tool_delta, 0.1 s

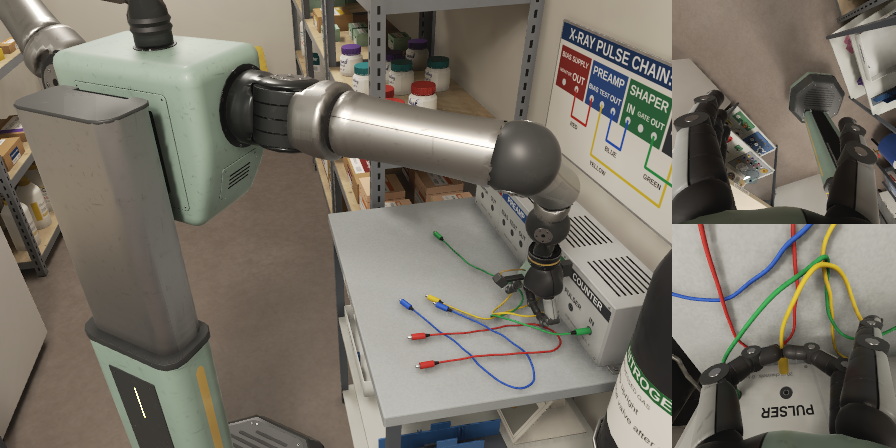R 384 781 845, 9 99 5, -16 -3 99, 0, tips 0 -12 129, 23 90 140, 0 6 131, -23 89 140. L -465 492 1344, 0 100 0, 88 0 -47, 126, tips 0 76 145, 23 -74 147, 0 -74 147, -23 -74 147. Camera 819, -2 54 84, 100 4 0

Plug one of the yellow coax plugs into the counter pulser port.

R500500500500500500499t500505497i500501500m500491495r500501499 L500500500500500500500
